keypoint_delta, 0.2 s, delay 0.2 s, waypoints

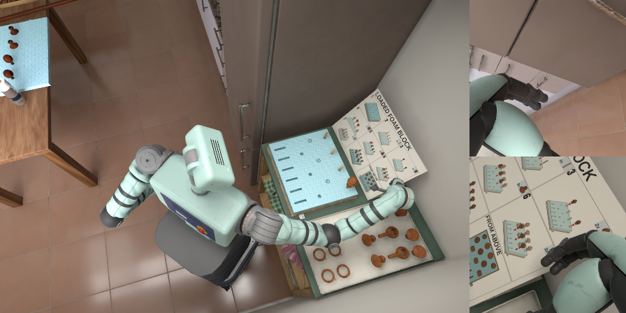R 593 1195 389, -1 100 1, 67 0 74, 55, tips 13 5 104, 20 73 105, 5 74 105. L -420 1524 593, -14 94 30, -62 16 -77, 81, tips 13 10 103, 18 -89 104, 3 -90 105. Base. Camera 2216, -3 91 42, 100 3 0

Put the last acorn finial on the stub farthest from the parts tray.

R502501497497500496503500503t500500500i500500500m500500500 L501499498500499499500499499 B490449498
